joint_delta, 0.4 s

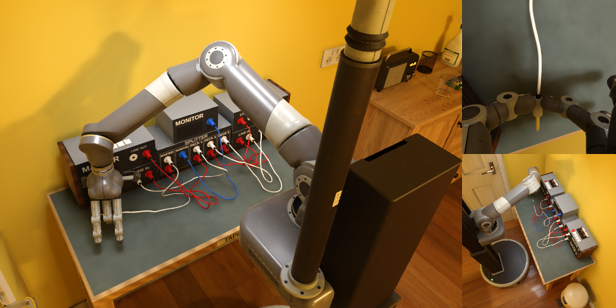R joints -2 67 52 88 -74 65 -102, 535 370 41, -6 3 -100, -91 41 6, 5, tips 0 -16 157, 30 105 171, 0 12 159, -30 105 171. Torso joints 804. Camera -363 570 996, 63 -45 -63, -55 -83 4

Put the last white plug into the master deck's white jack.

R544407505566531502692495t500516490i500493504m500475482r500494504
